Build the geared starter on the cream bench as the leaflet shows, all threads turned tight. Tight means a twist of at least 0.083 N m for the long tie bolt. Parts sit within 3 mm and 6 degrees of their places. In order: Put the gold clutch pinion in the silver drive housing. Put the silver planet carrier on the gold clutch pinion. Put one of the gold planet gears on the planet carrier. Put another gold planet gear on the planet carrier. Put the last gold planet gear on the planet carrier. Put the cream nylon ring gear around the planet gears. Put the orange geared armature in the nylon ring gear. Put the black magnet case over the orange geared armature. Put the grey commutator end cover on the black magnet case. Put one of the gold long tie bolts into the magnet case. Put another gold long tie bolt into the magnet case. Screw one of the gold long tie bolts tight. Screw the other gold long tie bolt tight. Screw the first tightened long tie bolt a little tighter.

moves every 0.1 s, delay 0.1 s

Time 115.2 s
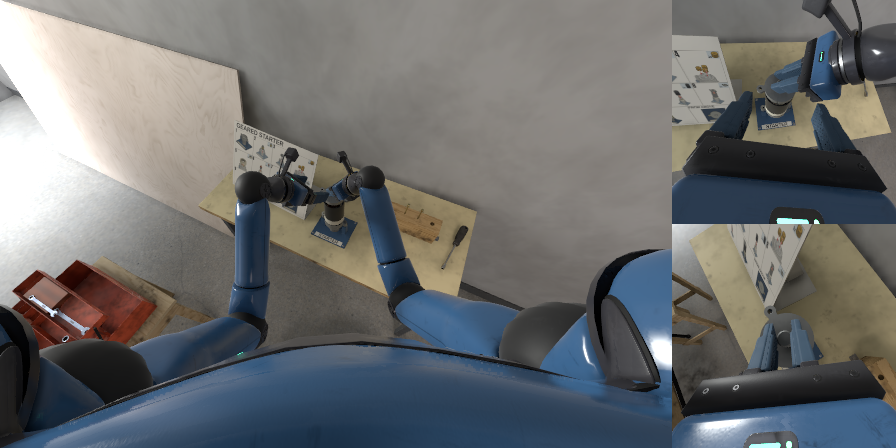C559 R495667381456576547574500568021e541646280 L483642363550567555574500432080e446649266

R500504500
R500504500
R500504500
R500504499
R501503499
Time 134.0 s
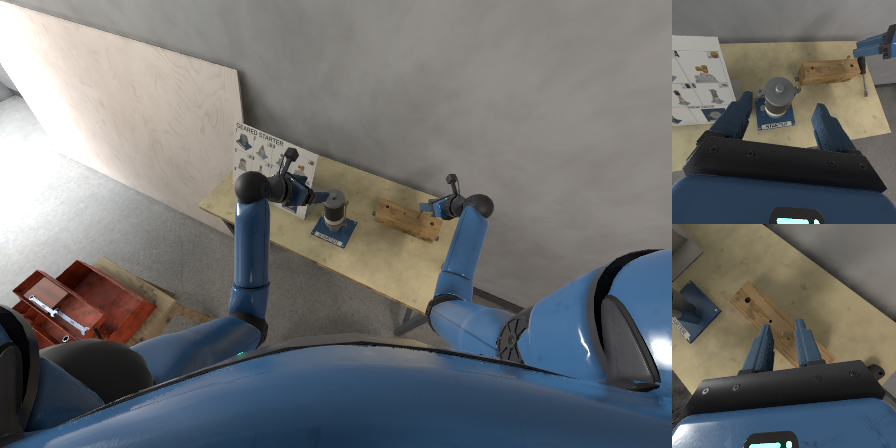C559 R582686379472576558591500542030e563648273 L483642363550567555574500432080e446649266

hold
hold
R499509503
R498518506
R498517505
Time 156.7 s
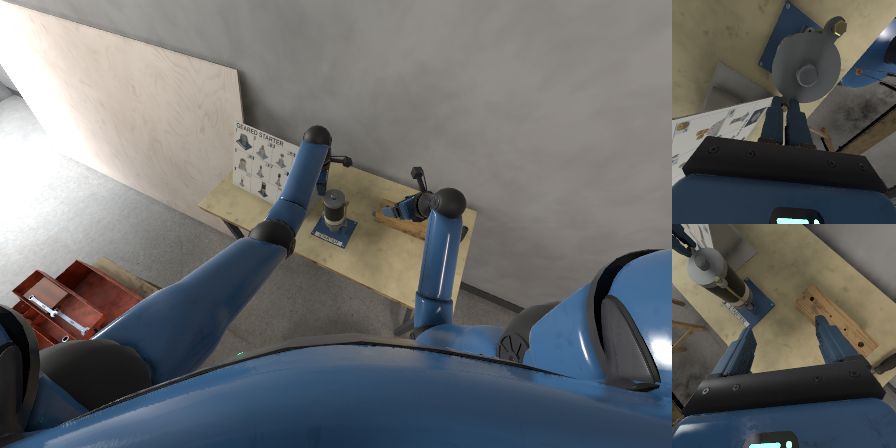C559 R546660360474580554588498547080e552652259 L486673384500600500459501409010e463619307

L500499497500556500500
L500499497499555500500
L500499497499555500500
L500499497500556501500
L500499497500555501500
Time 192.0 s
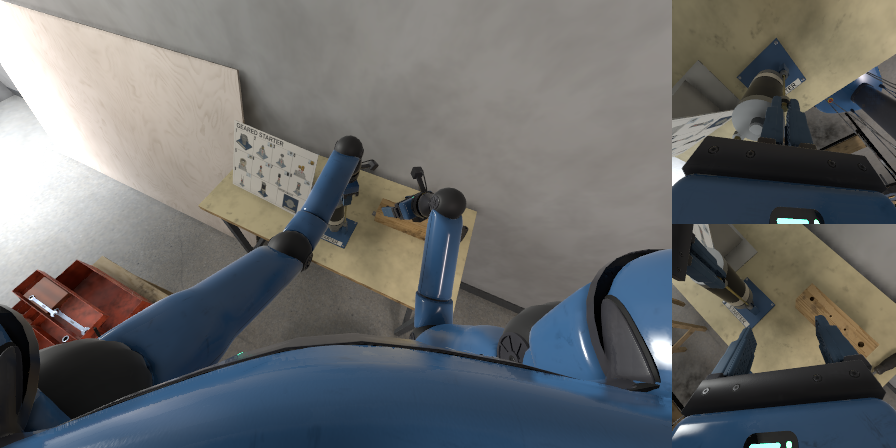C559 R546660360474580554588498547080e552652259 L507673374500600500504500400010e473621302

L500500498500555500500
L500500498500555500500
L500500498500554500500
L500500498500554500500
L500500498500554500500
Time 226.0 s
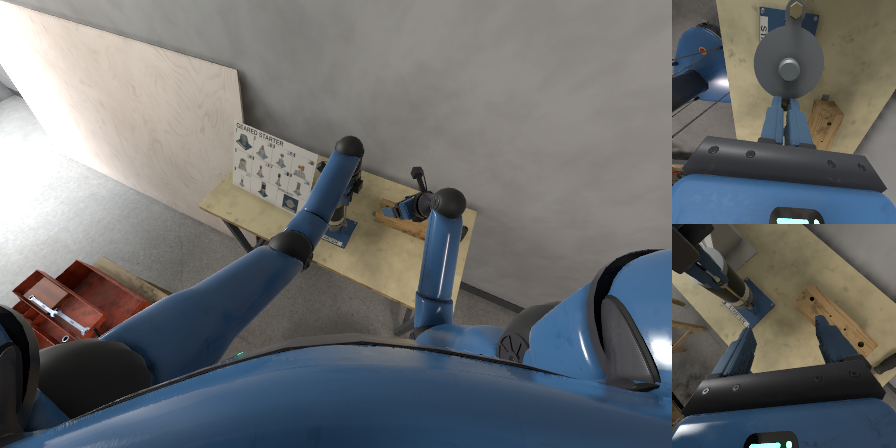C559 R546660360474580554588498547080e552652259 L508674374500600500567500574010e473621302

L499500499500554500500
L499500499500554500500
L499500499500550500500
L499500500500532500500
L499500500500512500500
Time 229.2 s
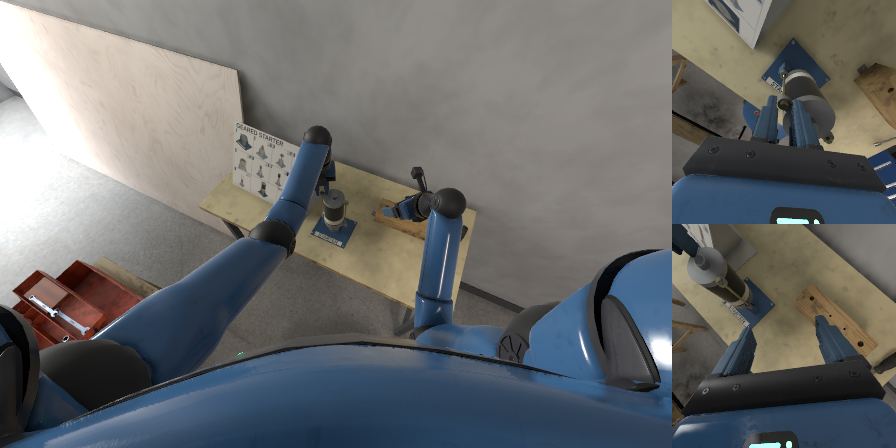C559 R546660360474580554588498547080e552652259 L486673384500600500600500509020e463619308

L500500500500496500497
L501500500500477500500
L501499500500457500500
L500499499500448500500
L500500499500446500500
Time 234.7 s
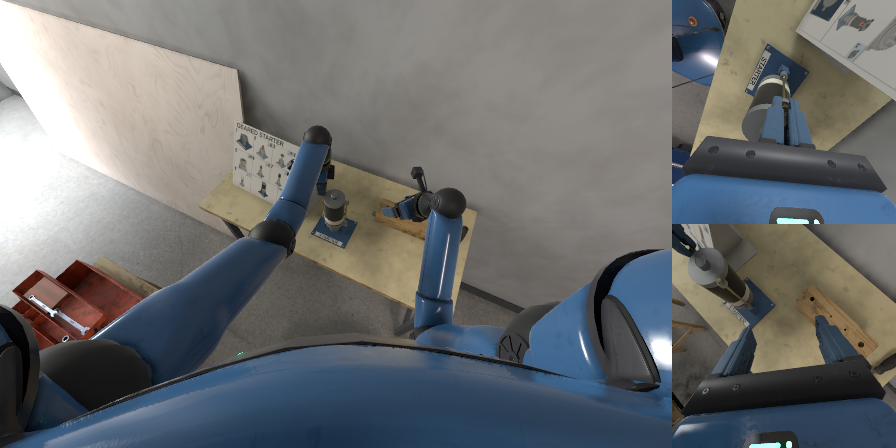C559 R546660360474580554588498547080e552652259 L486674384500600500529499596008e463619307

L501499497499512500500
hold
hold
L501499497500518500500
L501499497500537500500
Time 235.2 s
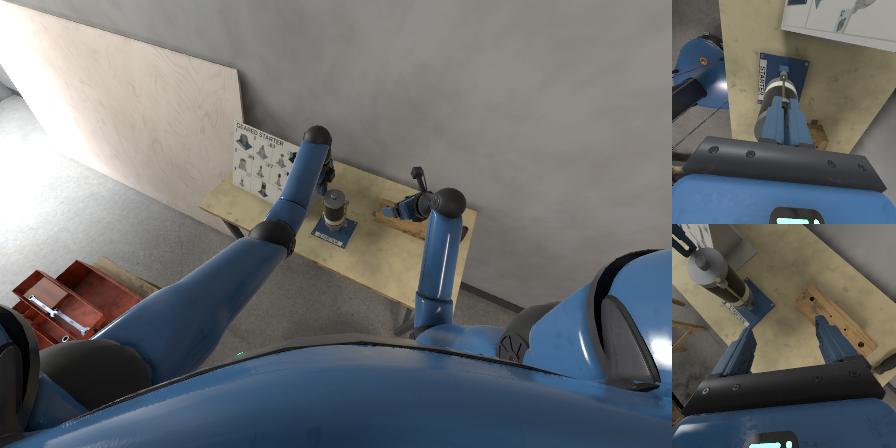C559 R546660360474580554588498547080e552652259 L486674384500600500550500587008e463619307

L501499497499543500500
L501499497499541500500
L500499497499526500500
hold
hold
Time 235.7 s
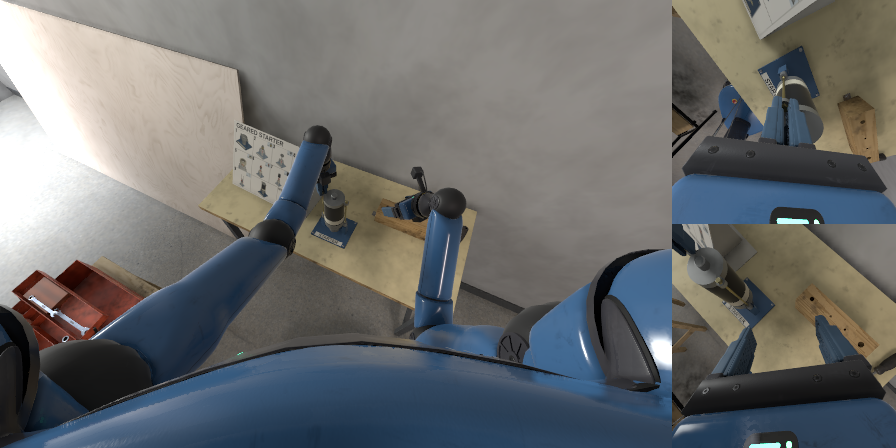C559 R546660360474580554588498547080e552652259 L486674385500600500591500542008e463619307

hold
L500499496500513500500
L500499496500525500500
L500499496499529500500
L500499496499528501500
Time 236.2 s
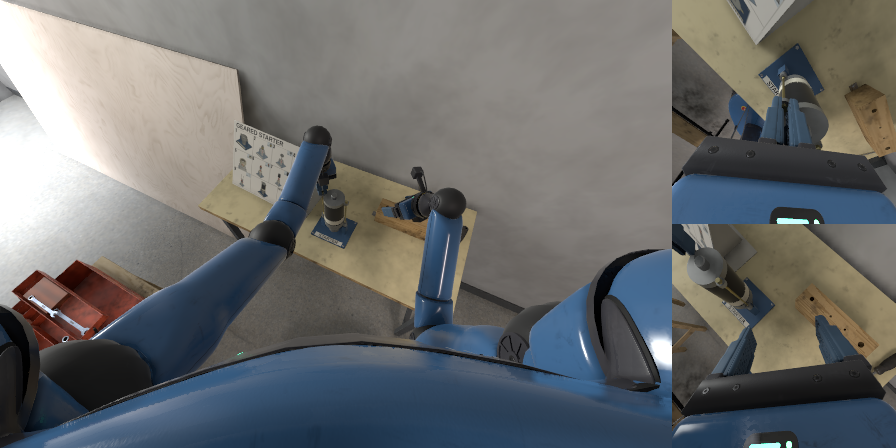C559 R546660360474580554588498547080e552652258 L486674384500600501598500519008e463619307

L500499496499518501500
hold
L499499496499502500500
hold
hold
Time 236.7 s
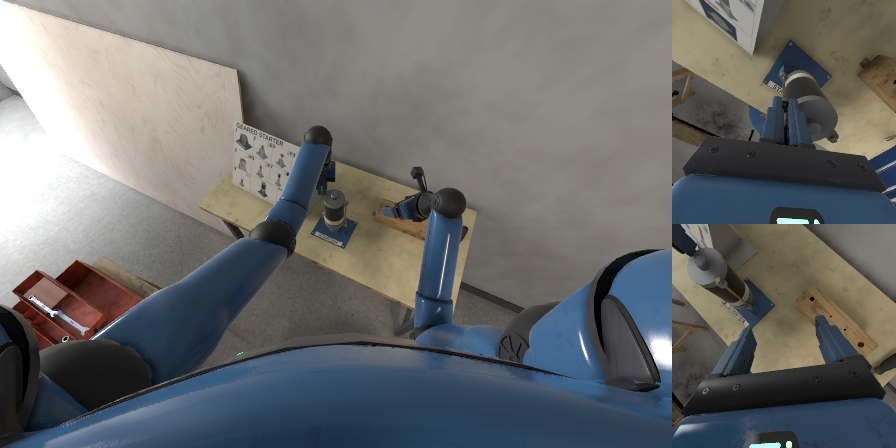C559 R546660360474580554588498547080e552652258 L486674384500600501600500498009e463619307

L500499498500500500500
hold
hold
hold
L500499499500500500500
hold
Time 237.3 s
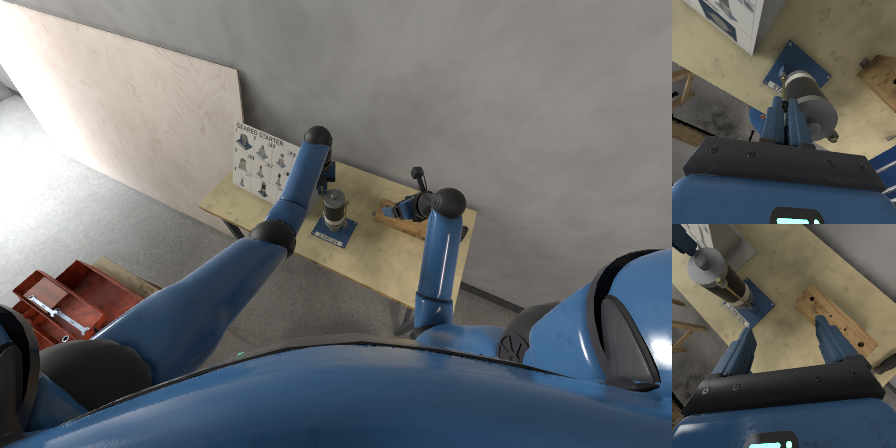C559 R546660360474580554588498547080e552652259 L486674385500600501600500498009e463619307

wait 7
L500499499500500500510
L500499499500500500508
hold
hold
L500500500
hold
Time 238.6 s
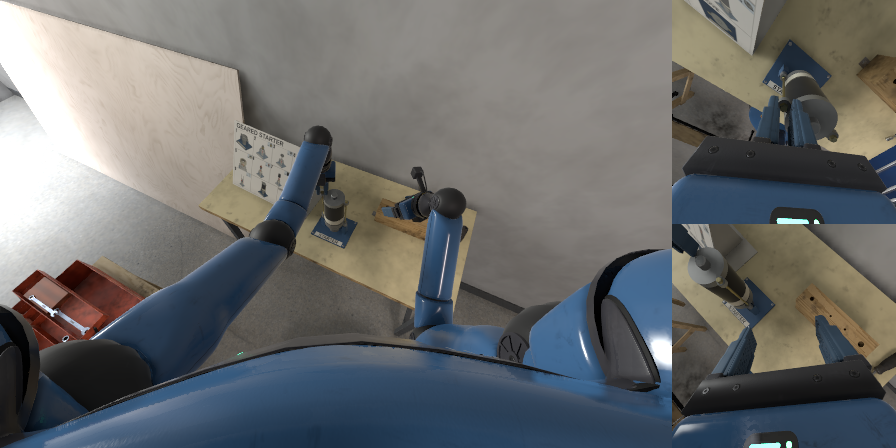C559 R546660360474580554588498547080e552652259 L486674385500600501600500498017e463619308

hold
hold
hold
L500499498499477500500
L499499497499454500500
L499500498499447500500
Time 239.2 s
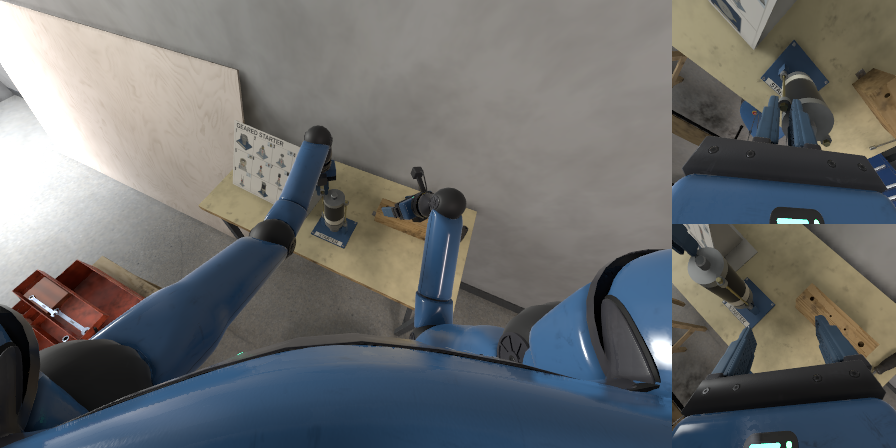C559 R546660360474580554588498547080e552652259 L486674384500600500591500542017e463619308

L500500499500446500500
L500499500500445500500
L500500499500446500500
L500500500500446500500
L500500500500445500500
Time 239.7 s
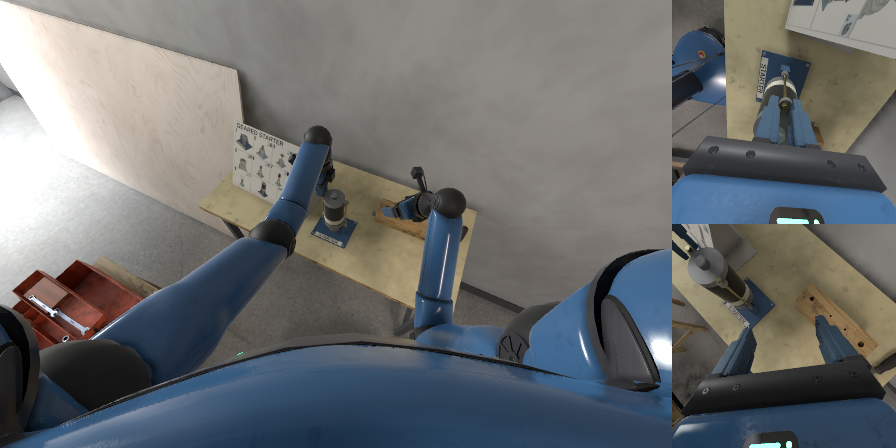C559 R546660360474580554588498547080e552652259 L486674384500600500509500600017e463619308

L500499500500445500500
L500499499500446500500
L500500499500446500500
L500500500500446500500
L500500500500446500500
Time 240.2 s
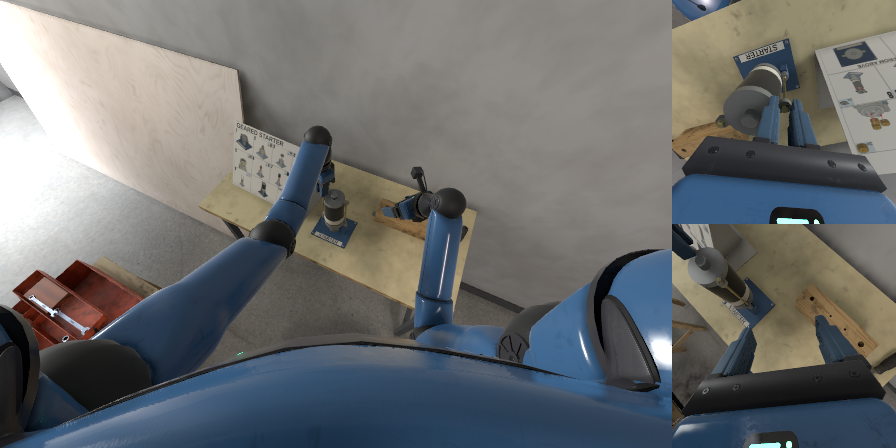C559 R546660360474580554588498547080e552652259 L486674384500600500425500566017e463619308

L500499500500446500500
L500500500500446500500
L500500500500445500500
L500499499500445500500
L500499499500446500500
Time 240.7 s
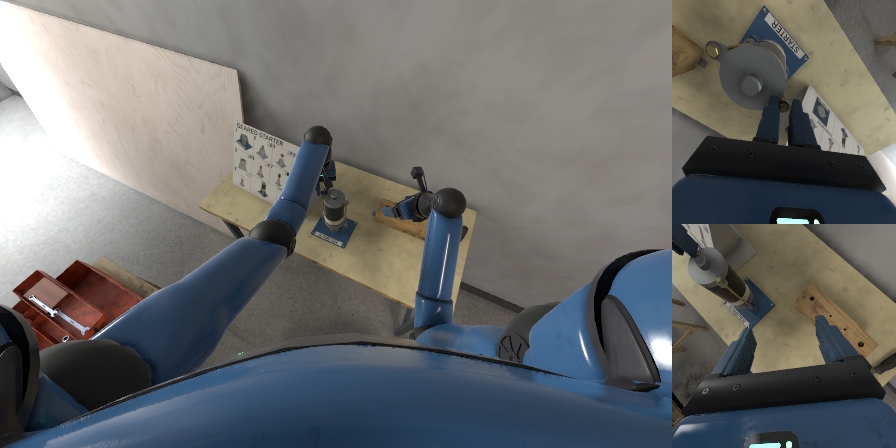C559 R546660360474580554588498547080e552652259 L486673384500600500405500468017e463619308

L500500500500446500500
L500500500500446500500
L500499500500446500500
L500500500500445500483
L500500500500445500500
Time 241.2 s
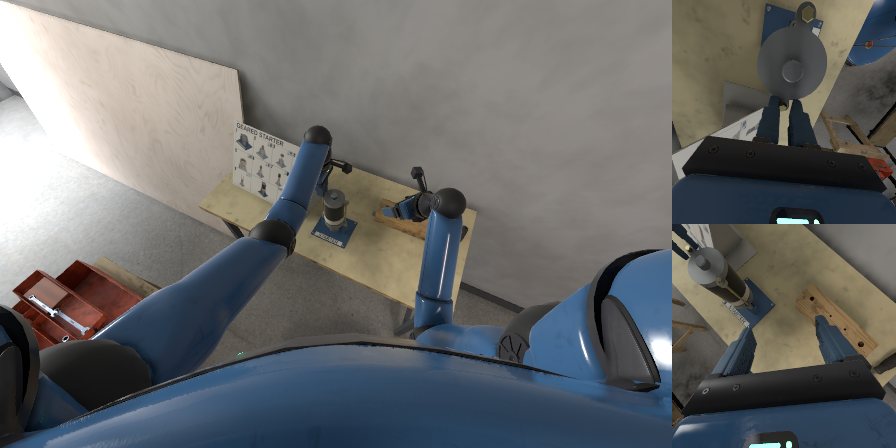C559 R546660360474580554588498547080e552652259 L486674384500600500491500400017e463619308

L500500500500453500500
L500499500500492500500
L500499499500533500500
L500500499500551500500
L500500500500554500500
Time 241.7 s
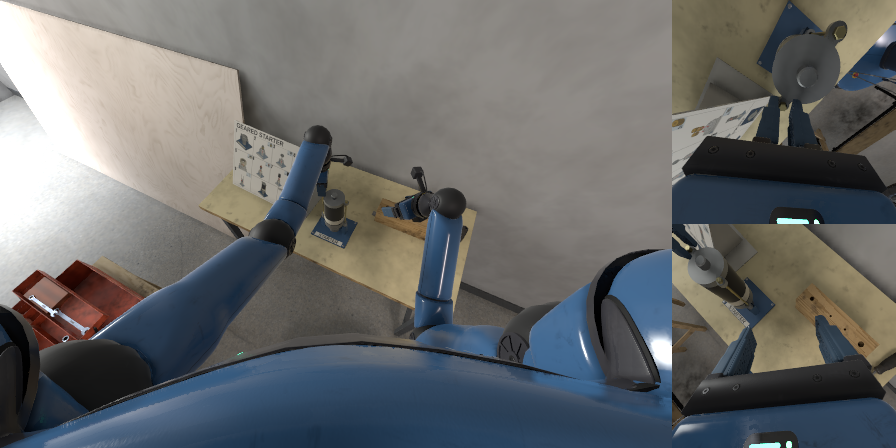C559 R546660360474580554588498547080e552652259 L486674384500600500474500404017e463619308

L500499500500554500500
L499500498500551500500
L499500498500531500500
L499500498500511500500
hold
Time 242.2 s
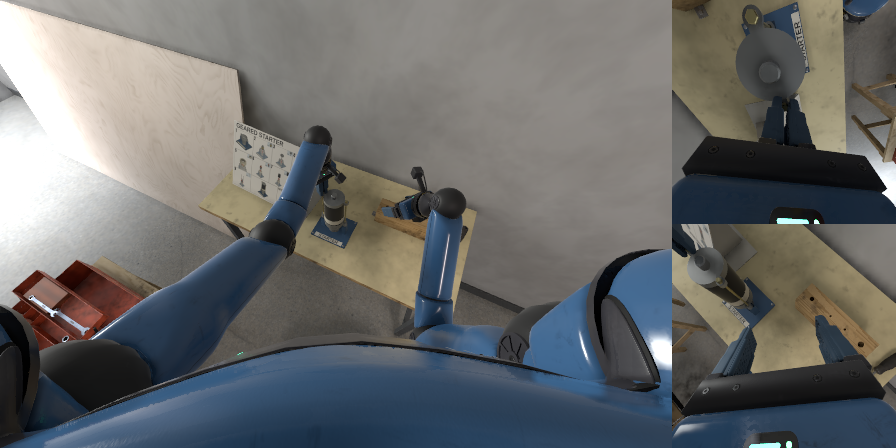C559 R546660360474580554588498547080e552652259 L486674384500600500418500443009e463619307

hold
L500500498499521500500
L500500498499542500500
L499500498500549500500
L499500498500550500500
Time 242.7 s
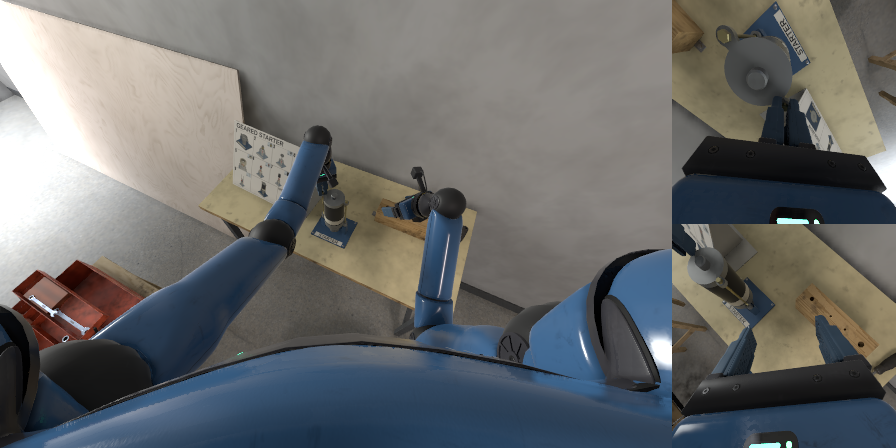C559 R546660360474580554588498547080e552652259 L486674384500600500401500489009e463619307

L499499499500550501500
L499499500500550500500
L500499500500550500500
L500500500500546500500
L501500500500528500500
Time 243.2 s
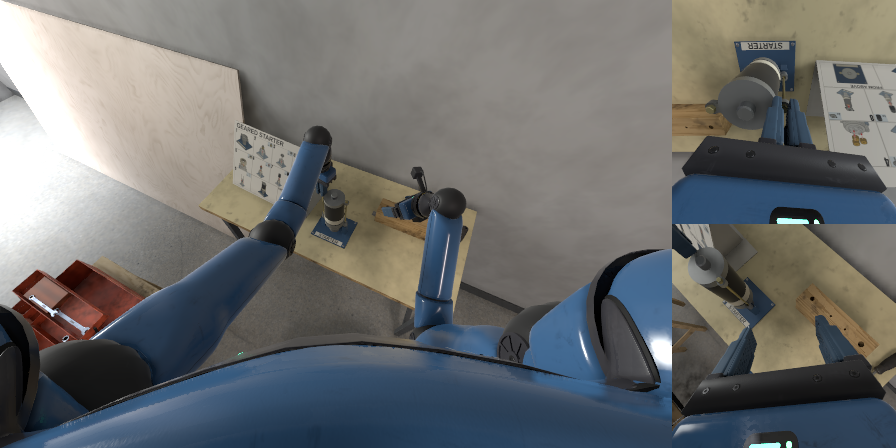C559 R546660360474580554588498547080e552652259 L486674384500600500435500576009e463619308

L501500499500510500500
hold
hold
L501500499500524500500
L501500499500547500500
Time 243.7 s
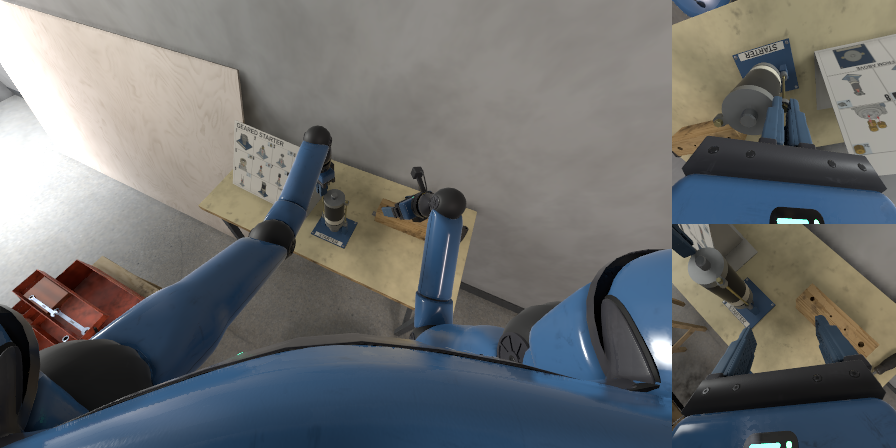C559 R546660360474580554588498547080e552652259 L486674384500600500459500591009e463619307

L501500499500554500500
L501500499500555500500
L501500498500555500500
L501499498500551500500
L500499498500532500500
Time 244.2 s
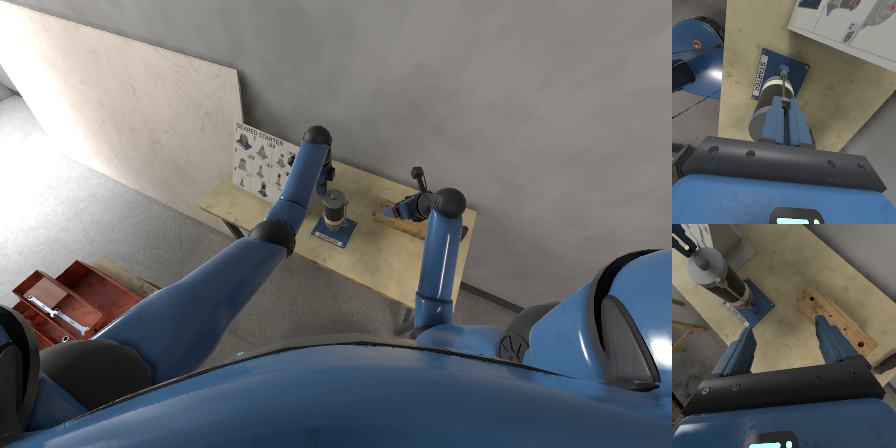C559 R546660360474580554588498547080e552652259 L486674384500600500547500588009e463619307

hold
hold
hold
L500499498500519501500
L500499498500537501500
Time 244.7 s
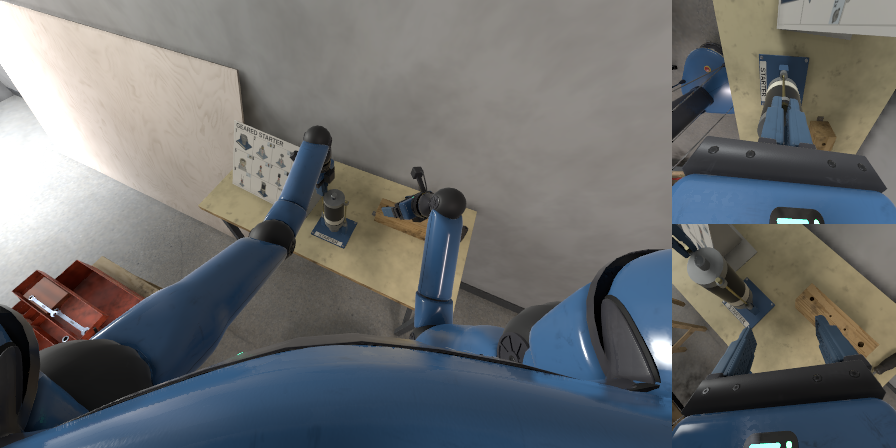C559 R546660360474580554588498547080e552652259 L486674384500600500564500577009e463619307

L499499498499543500500
L499500499499540500500
L499500499500525500500
hold
hold
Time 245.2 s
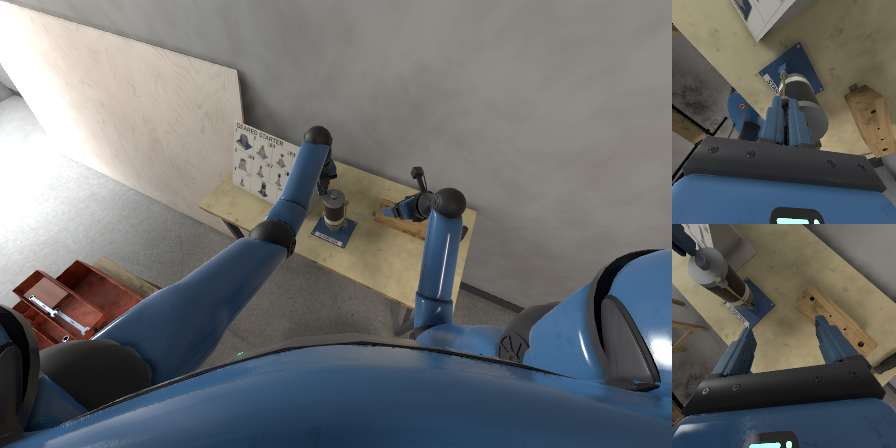C559 R546660360474580554588498547080e552652259 L486674384500600500595500531009e463619308

hold
L499500499500500500510
L499500499500500500508
hold
hold
hold
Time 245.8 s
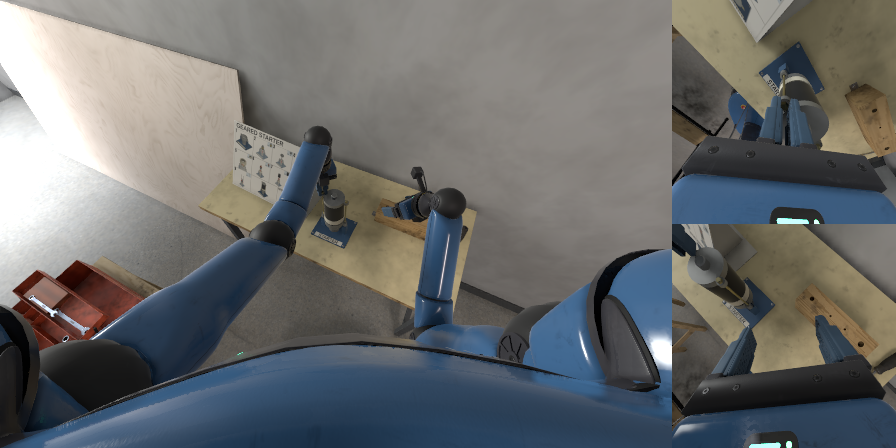C559 R546660360474580554588498547080e552652259 L486674384500600500595500531016e463619307

L500499500
hold
hold
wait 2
L500499500500476500500
L500499500500453500500
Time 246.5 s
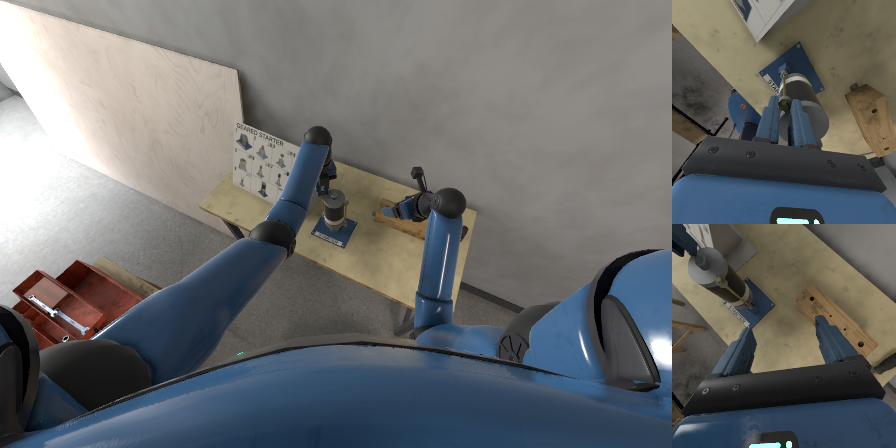C559 R546660360474580554588498547080e552652259 L486674384500600500589500545016e463619308

L500500500500447500500
L500500500500446500500
L500500500500446500500
L500499499500446500500
L500499499500445500500
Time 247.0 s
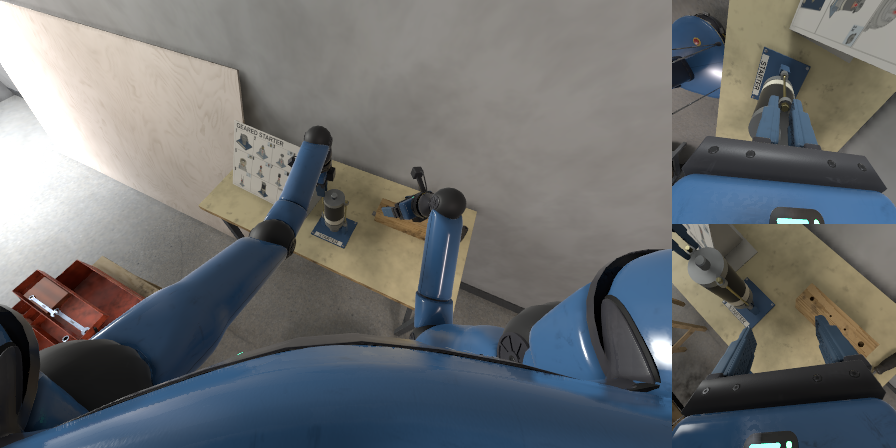C559 R546660360474580554588498547080e552652259 L486674384500600500507500600016e463619308

L500500500500445500500
L500500500500446500500
L500500500500446500500
L500500500500446500500
L500499500500446500500
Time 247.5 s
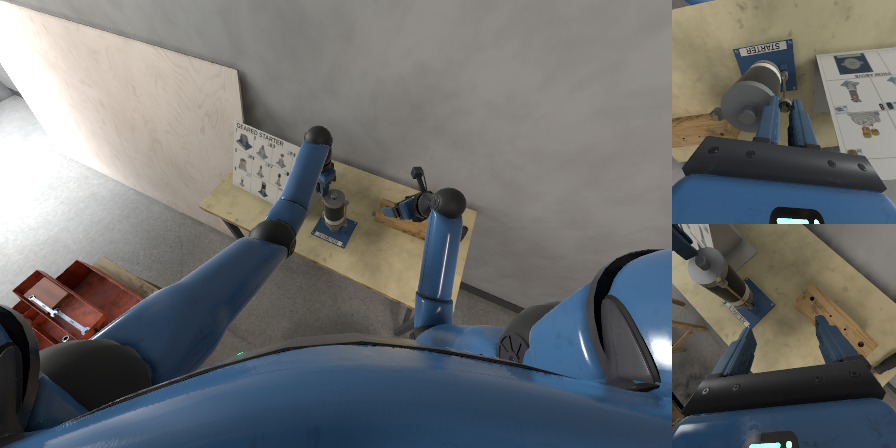C559 R546660360474580554588498547080e552652259 L486674384500600500417500555016e463619308

L499499499500446500500
L499500499500446500500
L500500500500445500500
L500499500500445500500
L500499500500446500500
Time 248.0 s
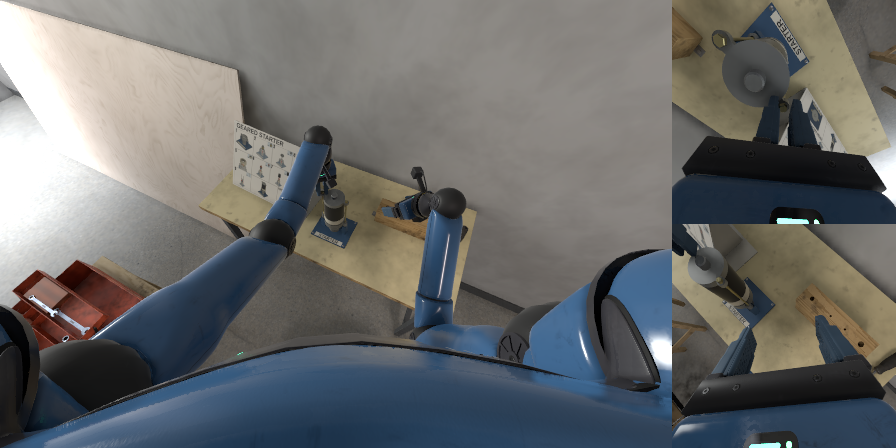C559 R546660360474580554588498547080e552652259 L486673384500600500410500456016e463619308

L500500500501446500500
L500500500501446500500
L500500499500446500500
L500500499500446500500
L500500500500445500483
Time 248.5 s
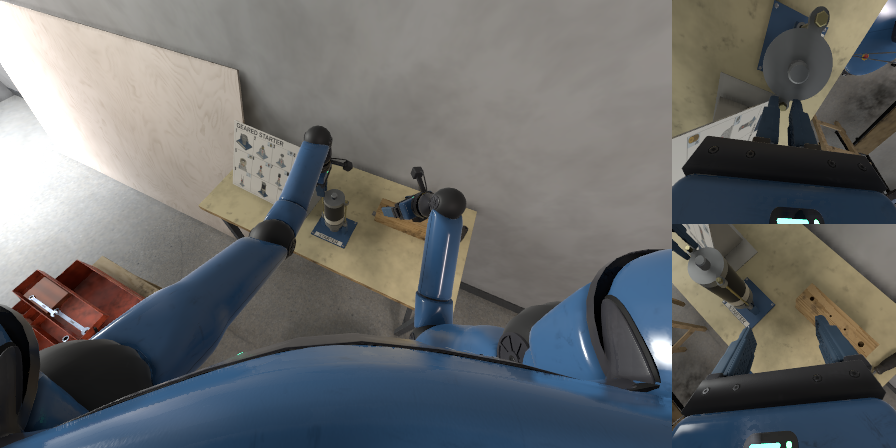C559 R546660360474580554588498547080e552652259 L486674384500600500493500400016e463619308

L500499500500445500500
L500499500500453500500
L500500500500492500500
L500500500500533500500
L501500499500551500500
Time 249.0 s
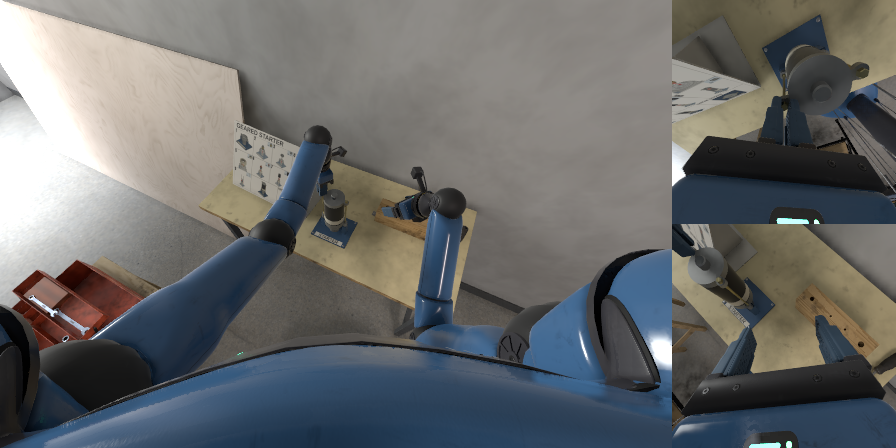C559 R546660360474580554588498547080e552652259 L486674384500600500529500404010e463619308

L501500499500555500500
L500500498500555500500
L500500498500551500500
L500500498499531500500
L500500498499512500500
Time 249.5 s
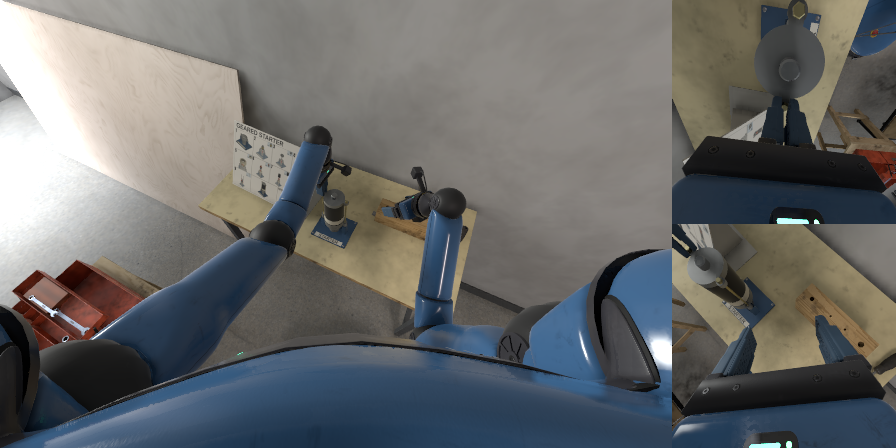C559 R546660360474580554588498547080e552652259 L486674385500600500444500417009e463619308

hold
hold
L500500498500521500500
L500500498500542500500
L499500498499549500500
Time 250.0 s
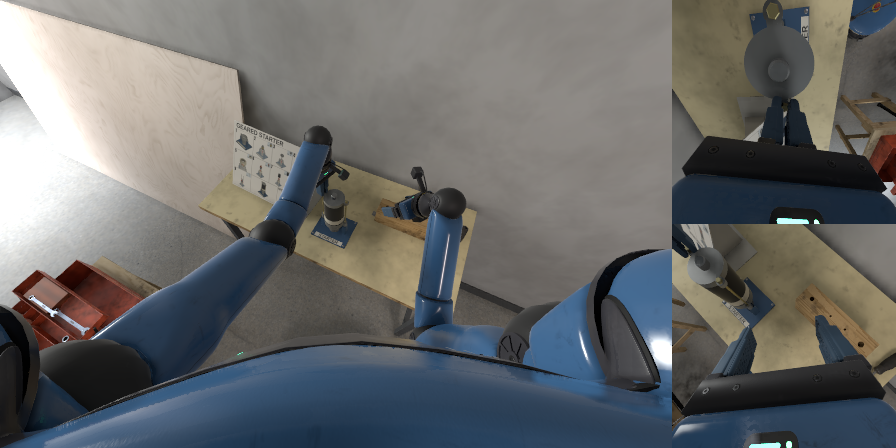C559 R546660360474580554588498547080e552652259 L486674384500600500415500448009e463619307

L499500499499550500500
L499500499500550500500
L499499500500549500500
L499499500500550500500
L500499500500547500500
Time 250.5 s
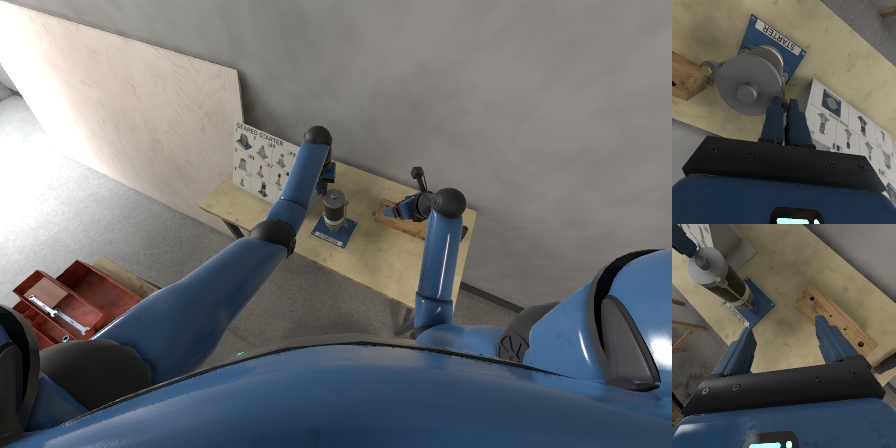C559 R546660360474580554588498547080e552652259 L486674384500600500405500531010e463619308

L500500500500529500500
hold
hold
hold
L500500499500523500500
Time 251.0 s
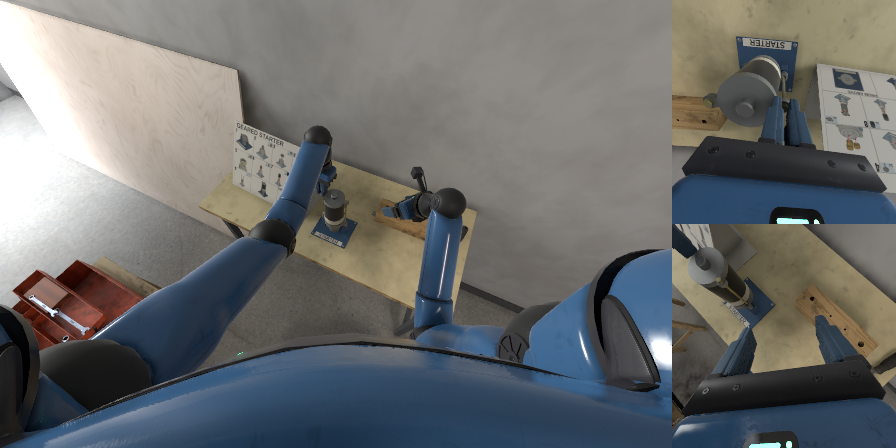C559 R546660360474580554588498547080e552652259 L486674384500600500418500558009e463619308

L500500499500546500500
L501500500500553500500
L501499499500555500500
L501499499500555500500
L501499499500551500500
